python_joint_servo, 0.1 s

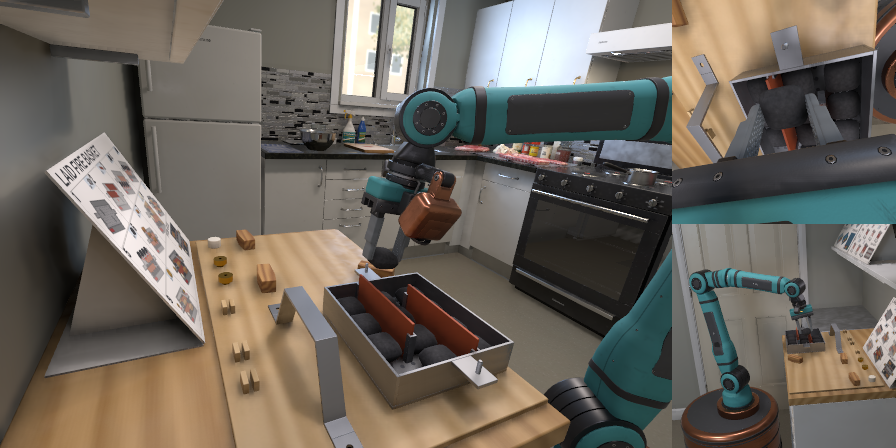R joints 14 -17 114 4 73 -117, 508 -99 124, 19 3 -98, -96 -19 -19, 47. Camera 716 420 355, -22 -92 -32, -98 20 7
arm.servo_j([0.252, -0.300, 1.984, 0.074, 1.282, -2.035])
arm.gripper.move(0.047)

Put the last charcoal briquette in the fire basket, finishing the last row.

arm.servo_j([0.040, -0.348, 2.027, 0.066, 1.227, -1.839])
arm.gripper.move(0.043)
